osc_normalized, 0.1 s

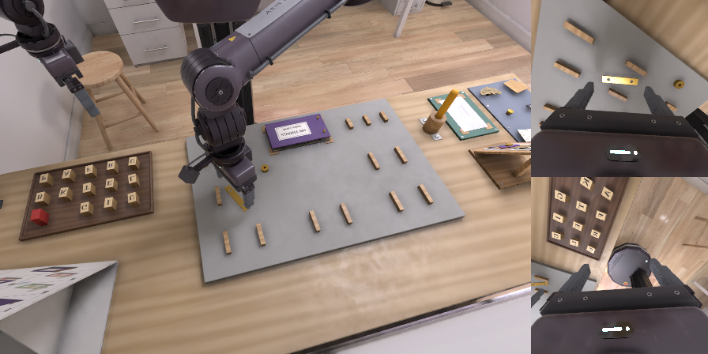R 350 -285 183, 0 0 -100, -76 -65 0, 110. L 534 53 70, 0 0 -100, -79 -62 0, 92. Base. Camera 871 122 629, -54 0 -84, 3 100 -2

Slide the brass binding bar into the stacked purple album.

[0.000, 0.000, 0.000, 0.000, 0.000, 0.000, -1.00, -0.003, -0.001, -0.030, 0.000, 0.000, 0.000, -0.68, 0.000, 0.000, 0.000]
